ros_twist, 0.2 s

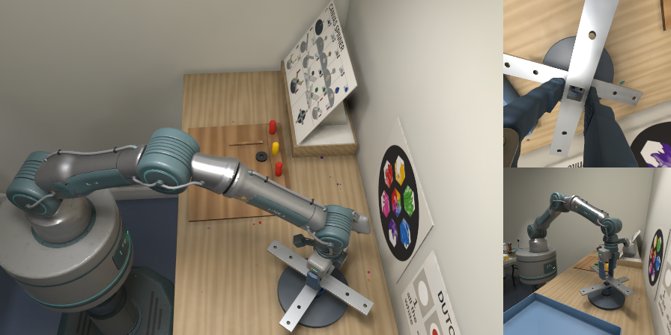R 734 -144 126, 3 6 -100, 59 81 6, 37. Base. Camera 547 -657 1260, 0 60 -80, 100 0 0

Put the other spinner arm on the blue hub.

twist: {linear: {x: 0.002, y: 0.003, z: -0.003}, angular: {x: 0.00, y: 0.00, z: 0.00}}
gripper: {position: 0.000}
cmd_vel: {linear: {x: 0.000, y: 0.000}, angular: {z: 0.00}}
